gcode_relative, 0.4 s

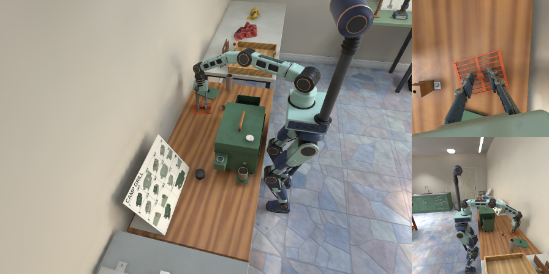R 666 -135 32, -5 19 -98, 97 23 -1, 39. Base. Camera 216 1275 1304, 20 -65 -74, -97 -25 -5

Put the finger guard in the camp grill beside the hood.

G91 G1 X0.0 Y0.0 Z0.0 A0.0 B0.0 C0.0 S0.2
